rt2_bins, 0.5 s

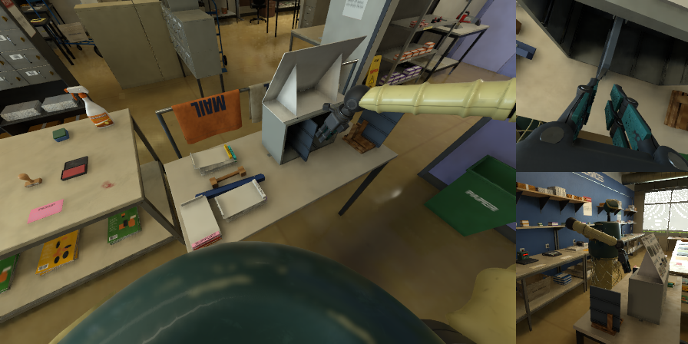R 802 -205 233, 28 21 -94, 59 -80 0, 24. Base. Head 8 51. Camera 124 9 765, 62 9 -78, 14 -99 0

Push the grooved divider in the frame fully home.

0 164 149 128 128 128 128 201 128 128 128 128 128
